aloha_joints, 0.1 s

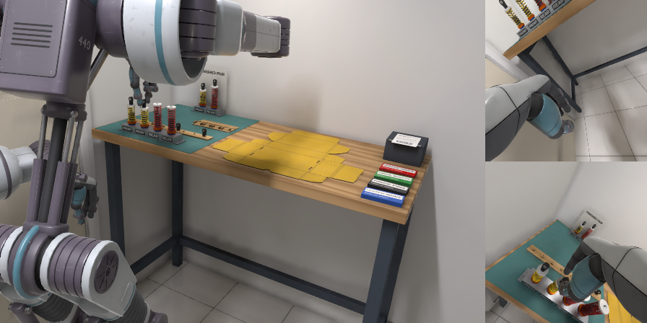R joints 108 18 -94 116 47 -101 109, 612 116 979, 0 0 -100, 97 -22 0, 10, tips 22 36 153, 23 79 155, 9 55 89. L joints -22 25 -17 140 -16 -58 36, 274 170 688, 0 0 -100, -100 0 0, 20, tips 22 -38 153, 30 -78 154, 6 -78 154. Torso joints 473. Base. Camera -753 -479 1333, 92 16 -36, 19 -98 6
[-0.385, 0.441, -0.294, 2.451, -0.285, -1.016, 0.627, 0.17, 0.022, -0.038, 0.153, 0.030, -0.078, 0.154, 0.006, -0.078, 0.154, 1.879, 0.306, -1.639, 2.024, 0.828, -1.757, 1.908, 0.09, 0.022, 0.036, 0.153, 0.023, 0.079, 0.155, 0.009, 0.055, 0.089, 0.473, 0.000, 0.000, 0.000]

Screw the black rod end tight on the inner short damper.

[-0.384, 0.440, -0.296, 2.455, -0.288, -1.020, 0.625, 0.17, 0.022, -0.038, 0.153, 0.030, -0.078, 0.155, 0.006, -0.079, 0.154, 1.913, 0.403, -1.669, 2.081, 0.799, -1.486, 1.592, 0.08, 0.022, 0.037, 0.153, 0.023, 0.079, 0.155, 0.009, 0.055, 0.092, 0.472, 0.000, 0.000, 0.000]
